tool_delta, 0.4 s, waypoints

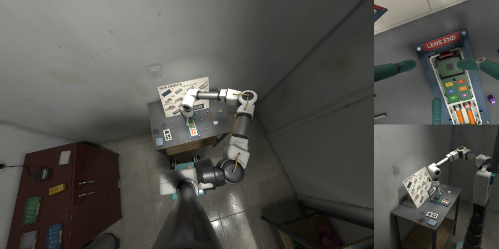R 5 1019 434, 0 100 0, 82 0 -57, 72, tips 0 -42 200, 36 21 199, -36 21 199. Base. Camera 1073, 0 93 36, 100 0 0

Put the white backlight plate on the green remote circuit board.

R498498500500500522499t500500500i500500500m500500500 B500500500
